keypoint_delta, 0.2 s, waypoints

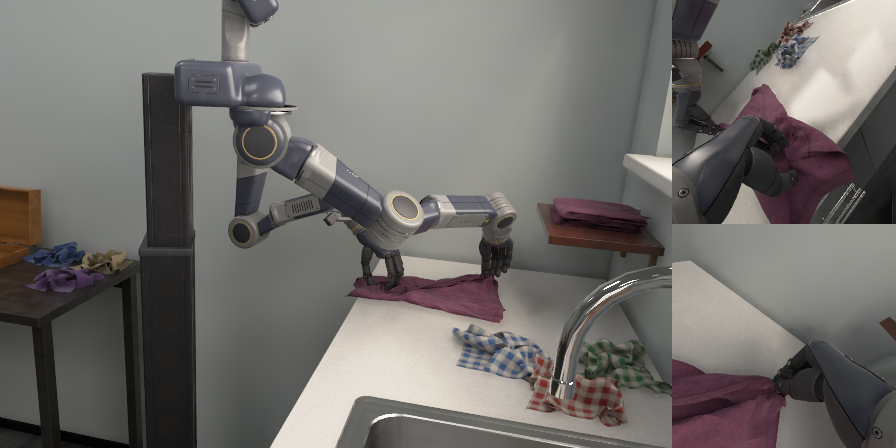R 408 486 1437, 5 99 12, 31 -13 94, 0, tips 15 42 126, 22 51 126, 2 49 126, -13 47 121, -28 49 110. L 131 513 1386, 5 100 -3, -82 6 56, 36, tips 15 -22 124, 21 -74 125, 4 -73 125, -12 -68 122, -27 -70 109. Base. Camera 1442, 1 25 97, 100 -5 0

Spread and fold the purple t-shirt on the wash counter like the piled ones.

R494494455511493544511485543t506545475i496475487m504487492r500501500 L501503499502499500494500505t500499500i500501499m500500500r500500500l500500500 B500500500
